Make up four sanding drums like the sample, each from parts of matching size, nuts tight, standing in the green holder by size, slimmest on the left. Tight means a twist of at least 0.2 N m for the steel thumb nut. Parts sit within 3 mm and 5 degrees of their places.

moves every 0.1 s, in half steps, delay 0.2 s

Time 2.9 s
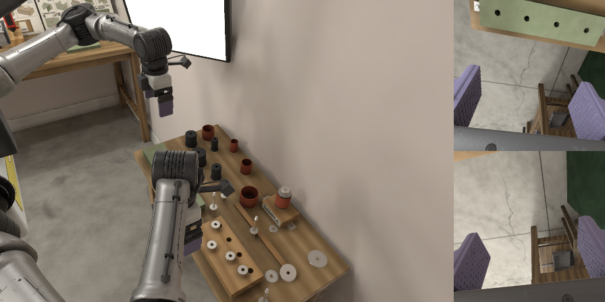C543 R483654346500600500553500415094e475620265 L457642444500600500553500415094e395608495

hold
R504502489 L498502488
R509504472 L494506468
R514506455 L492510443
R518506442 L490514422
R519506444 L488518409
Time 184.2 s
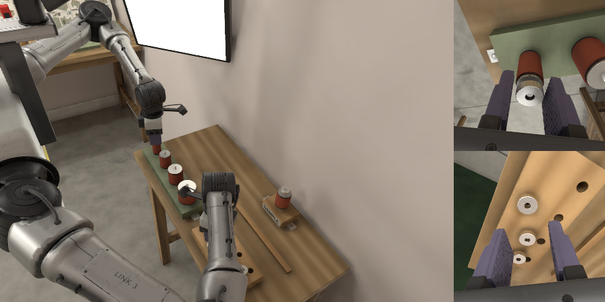C543 R502691369500600500535500594040e499639288 L447692462500600500530500405033e396614517

L500500500500388500500
L500500500500386500500
L500500500500386498500e498502500
L500500500500386498500
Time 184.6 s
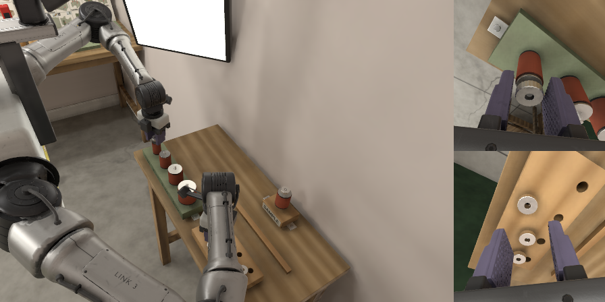C543 R502691369500600500535500594040e499639288 L447692462500600500590500457033e396614517

L500500500500394500483
L500500500500430500500
L500500500500470500500
L500500500500494500500
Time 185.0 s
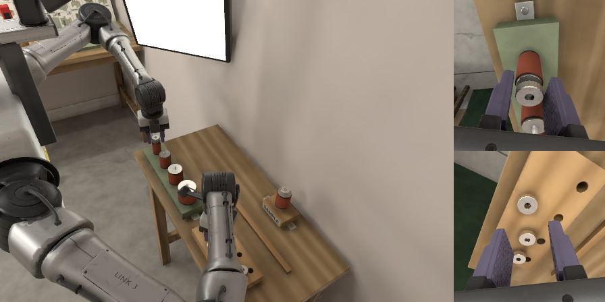C543 R502691369500600500535500594040e499639288 L447692462500600500594500534033e395616517

L500500500500512500500
L500500500500552500500e504492497
L500500500500590500500
L500500500500610500500
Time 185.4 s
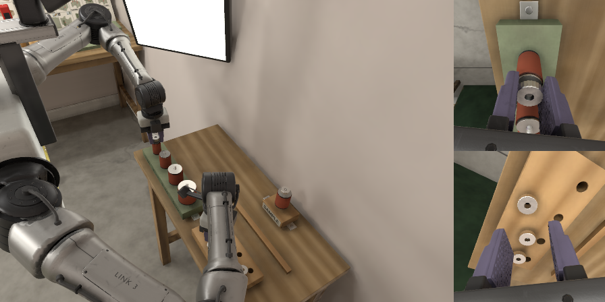C543 R502691369500600500535500594040e499639288 L447692462500600500595500532024e395616518

L500500500500612500500e502494498
L500500500500614502500
L500500500502614502500
L500500500500612500500e500492500
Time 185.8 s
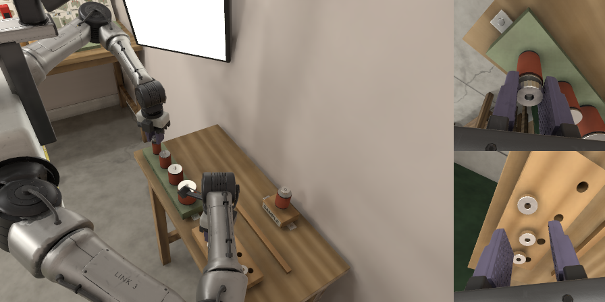C543 R502691369500600500535500594040e499639288 L447692462500600500590500456024e395615517

L498500500500612500500
L500500500502614500500
L500500500502614502500e502494500
L500500500500614502500
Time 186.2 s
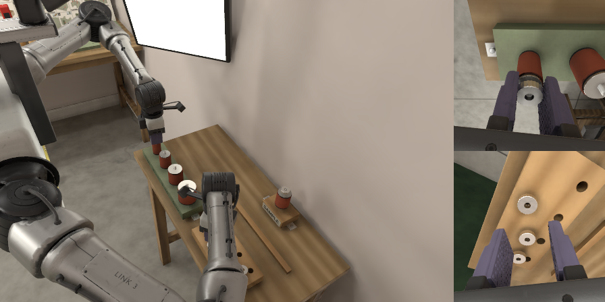C543 R502691369500600500535500594040e499639288 L447692462501600500528500404024e396614517

L500500500500612500500e505492495
L500500500500612500500
L500500500502614500500
L500500500502614500500e504494497
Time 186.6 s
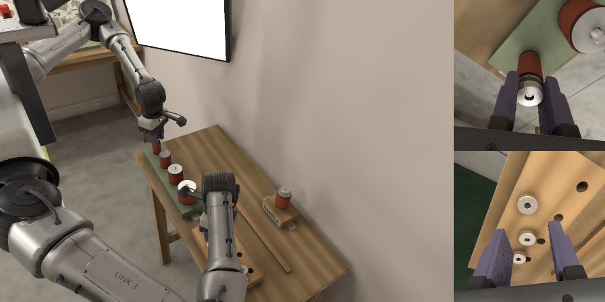C543 R502690369500600500535500594040e499639288 L447692462500600500448500415024e396613517

L500500500500614500500
L500500500500614500500
L500500500500612500500e502494498
L500500500500614500500
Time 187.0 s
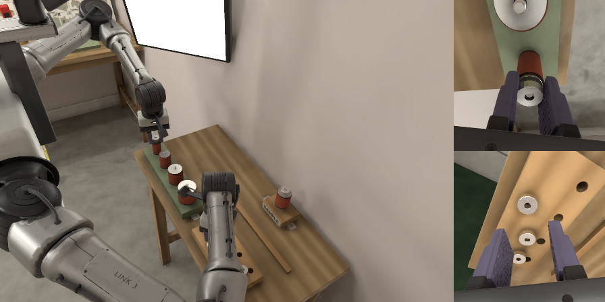C543 R502691369500600500535500594040e499639288 L447692462500600500402500481024e397612516

L500500500500614500500
L500500500500614500500e502494498
L500500500500614500500
L500500500500612500500
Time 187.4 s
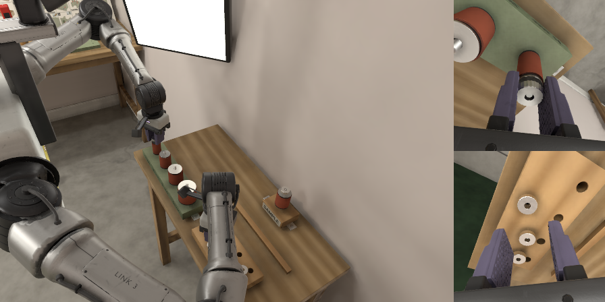C543 R502691369500600500535500594040e499639288 L447692462500600500426500567024e397611516

L500500500500612500500e500496500
L500500500500614500500
L500500500500614500510
L500500500500612500509e502494498
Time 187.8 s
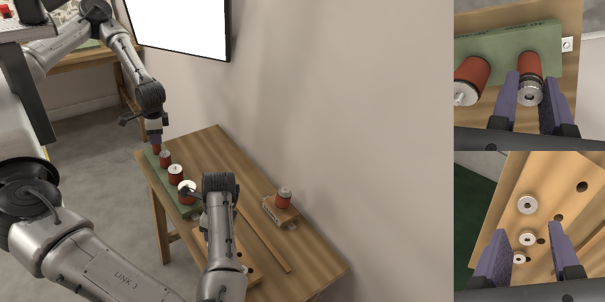C543 R502690369500600500535500594040e499639288 L447692462500600500489500599024e397611516

L500500500500606500500
L500500500500568500500
L500500500500526500500
hold
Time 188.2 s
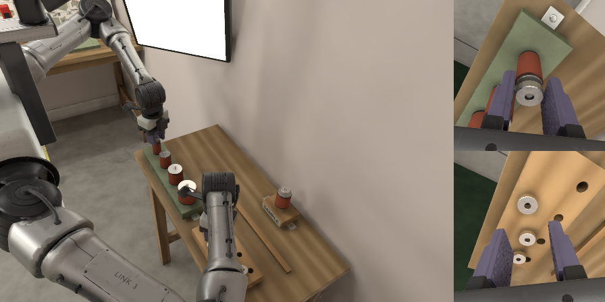C543 R502691369500600500535500594040e499639288 L447692462500600500562500578034e397610515

hold
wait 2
L500500500500454500500
L500500500500408500500e500500500
L500500500500388500500
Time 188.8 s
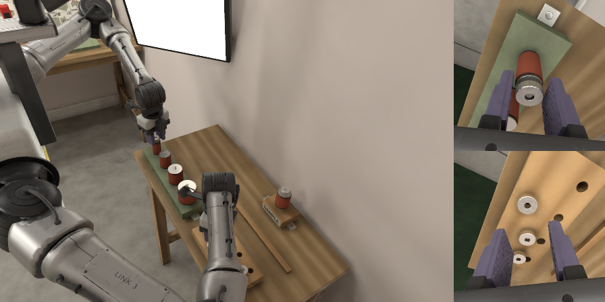C543 R502691369500600500535500594040e499639288 L447692462500600500563500578033e397610516

L500500500500386500500
L500500500500386500500e498504502
L500500500500386500500
L500500500500386500500e500498500
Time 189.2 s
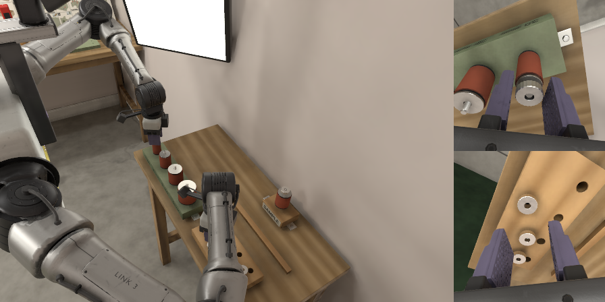C543 R502691369500600500535500594040e499639288 L447692462500600500487500599033e397611516

L500500500500386500500
L500500500500388500500
L498500500500386500500e496502503
L500500500502386500500
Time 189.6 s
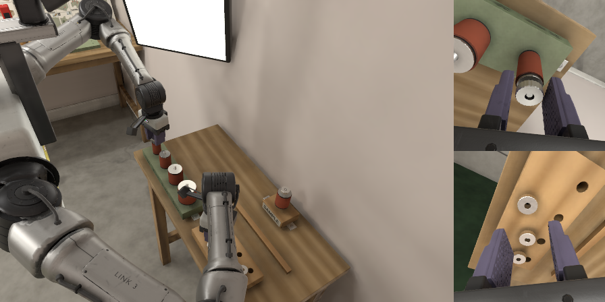C543 R502691369500600500535500594040e499639288 L447692462500600500418500558033e397611516

L500500500502388500500
L500500500500388500500e500502500
L500500500500386498500
L500500500500386498500
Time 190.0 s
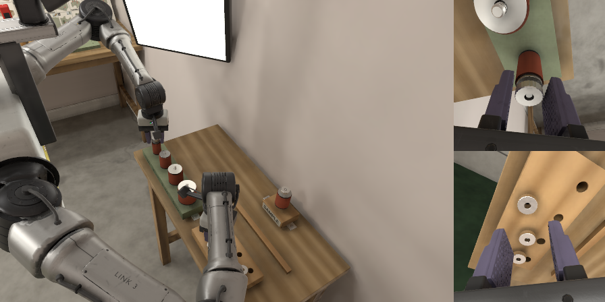C543 R502691369500600500535500594040e499639288 L447692462500600501402500479033e397612516

L500500500500386500500e498504502
L500500500500388500500
L500500500500388500500e500502500
L500500500500386500500
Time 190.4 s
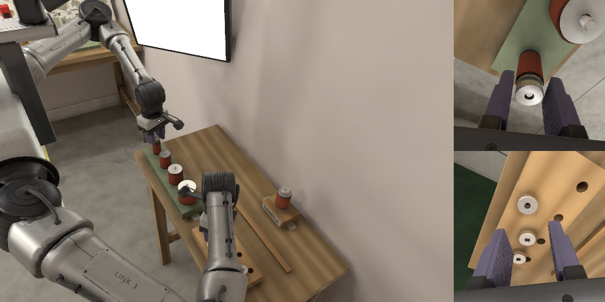C543 R502691369500600500535500594040e499639288 L447692462500600501450501414033e396613517

L500500500500386500500e498502502
L500500500500386498500
L500500500500388498500e496506503
L500500500500388500500
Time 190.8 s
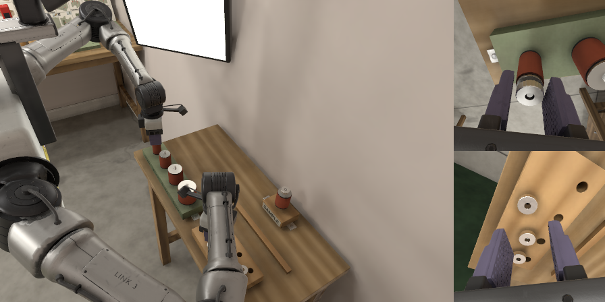C543 R502690369500600500535500594040e499639288 L447692462500600501530501405033e396614517

L500500500500388500500e500502500
L500500500500386498500
L500500500500386498500e496502503
L500500500500386500500
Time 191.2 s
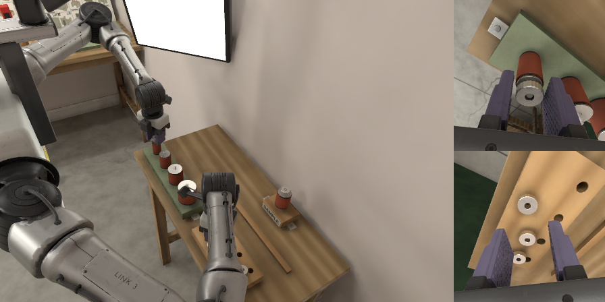C543 R502691369500600500535500594040e499639288 L447692462500600501594500467033e396615517

L500502500500394500483
L500502500500430500500e500502500
L500500500500468500500
L500498500500494500500
